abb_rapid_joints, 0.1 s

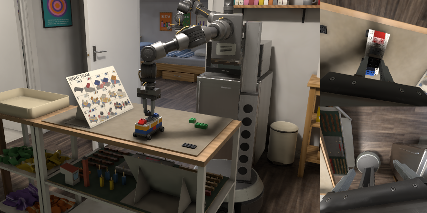R joints 118 35 -99 132 -80 22 -172, 404 -216 351, 0 0 -100, 0 -100 0, 110. L joints 89 76 -113 63 -69 10 -27, 389 719 133, 0 0 -100, 96 -29 0, 31. Torso joints 824. Base. Camera -14 2231 637, 21 -93 -29, -97 -22 0
T_ROB_R: MoveAbsJ [117.8,35.0,-98.8,132.4,-79.9,21.6,-172.4], vmax, fine, tool0;
T_ROB_R: g_MoveTo 110.0;
T_ROB_L: MoveAbsJ [89.4,76.1,-113.0,63.5,-68.6,10.1,-27.5], vmax, fine, tool0;
T_ROB_L: g_MoveTo 30.7;
Set_torso [823.7];
Set_base [0.0,0.0,0.0];

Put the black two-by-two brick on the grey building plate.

T_ROB_L: MoveAbsJ [87.5,75.6,-113.0,63.1,-66.8,10.6,-26.5], vmax, fine, tool0;
T_ROB_L: g_MoveTo 20.6;
